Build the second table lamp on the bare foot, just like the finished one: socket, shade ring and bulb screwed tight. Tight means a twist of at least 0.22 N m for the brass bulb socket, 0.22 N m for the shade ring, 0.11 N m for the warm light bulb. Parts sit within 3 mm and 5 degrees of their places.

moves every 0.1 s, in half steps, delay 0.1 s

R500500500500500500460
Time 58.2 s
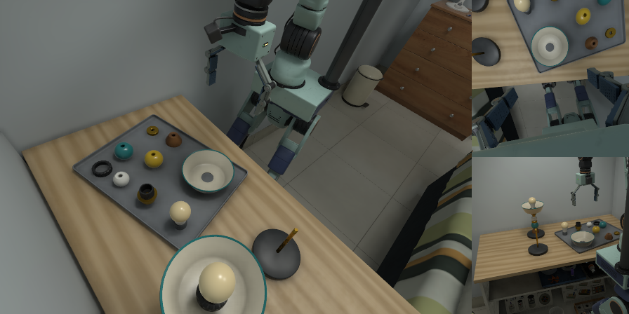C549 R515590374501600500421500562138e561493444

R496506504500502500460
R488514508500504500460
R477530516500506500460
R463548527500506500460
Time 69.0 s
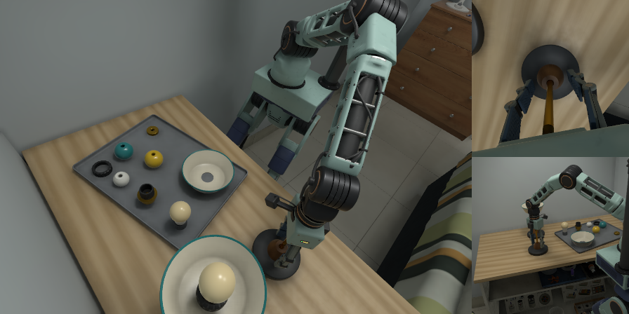C549 R557652308500600500519500598072e575535381

R500400500500498500500
R497386500
R491382505501498499500
R480390514503496500500
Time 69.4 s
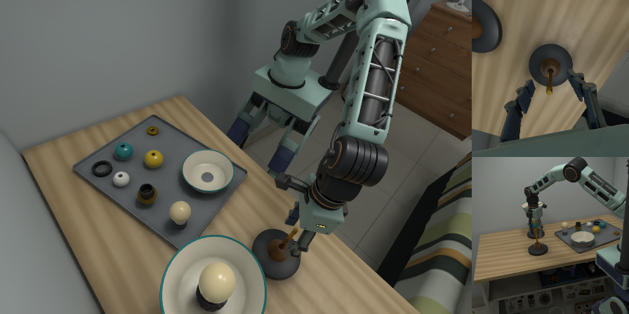C549 R557631308500600499518501598072e575526387

R450422531501496501500
R420454549500496500503
R404490561
R401516561501498499500
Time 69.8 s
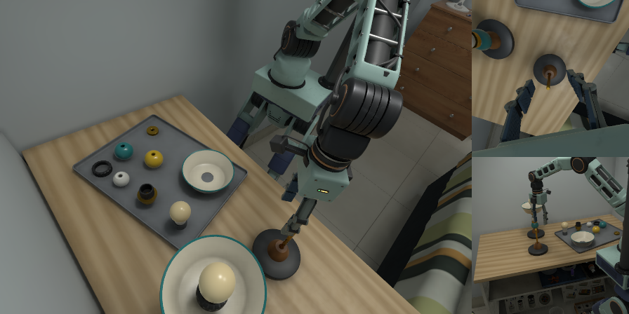C549 R547613314500600499515501599072e570517396

R402528560503496500500
R400528563
R400526563501498501500
R401526561
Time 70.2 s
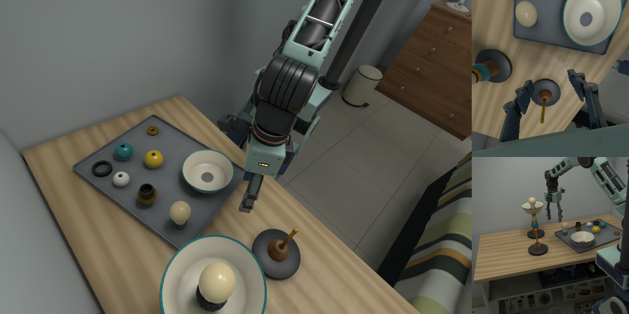C549 R524618328500600500512500599075e561513400

R401528561500498500500
R402528563500496500500
R402526563
R404526561501498501500
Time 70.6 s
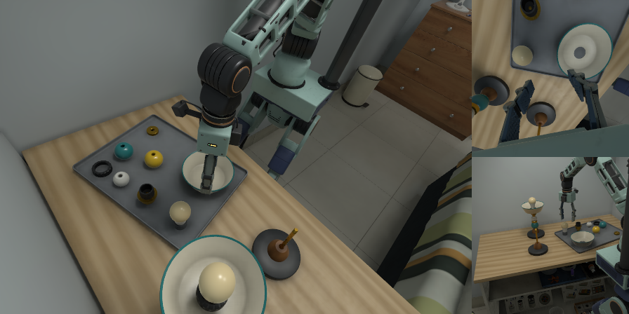C549 R502624341501600500510500599075e551514403

R401526561501498501500
R401526561501498501500
R400526563500496503500
R401526561
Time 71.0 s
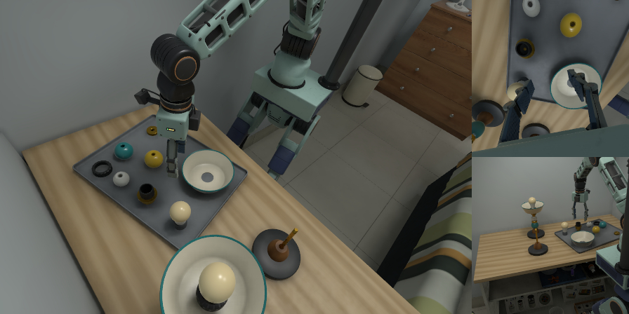C549 R480630354501600500509500600075e539517404

R401528561500498500500
R401528561500498500500e439536506
R402526563501498501500
R404526561500498503500
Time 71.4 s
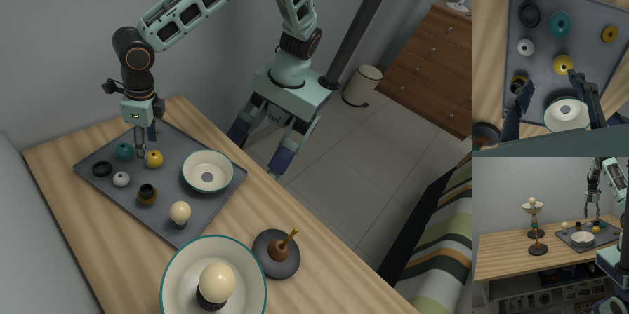C549 R458636367501600500506500600075e525524406

R415528553500498503500
R431528544
R457524527500498500500
R477520514
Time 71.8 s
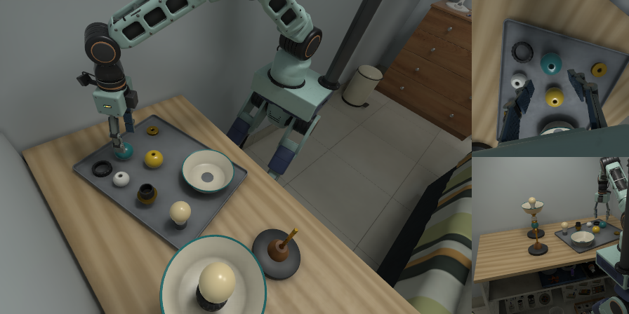C549 R440642379500600500505500600075e512533409

R490512504
hold
hold
hold
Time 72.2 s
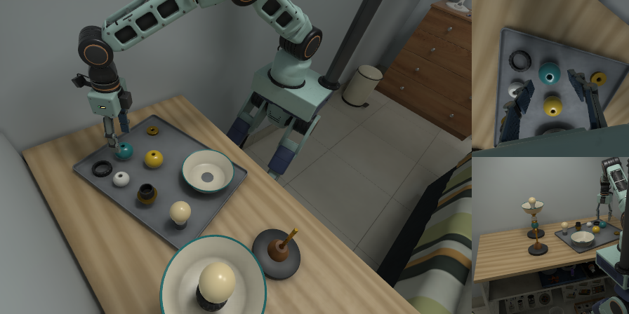C549 R436645381501600500504500600075e509536410

R501512499
R500528497
R500550497
R500560497
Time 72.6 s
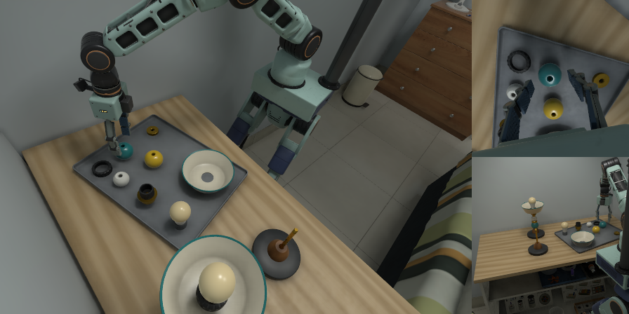C549 R436649380500600500504500600075e509537409

R501554499
R500536500
R499518501
hold
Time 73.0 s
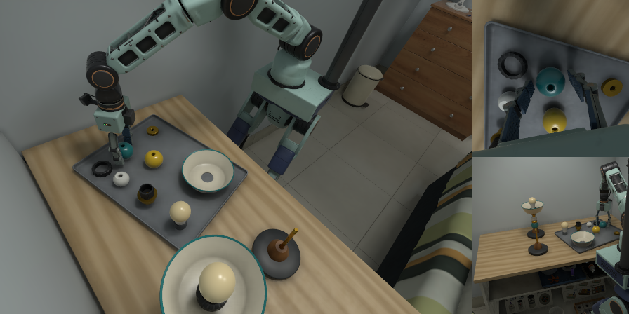C549 R437659380501600500504500600075e506543407

hold
R501498501499500501472
hold
R500500500
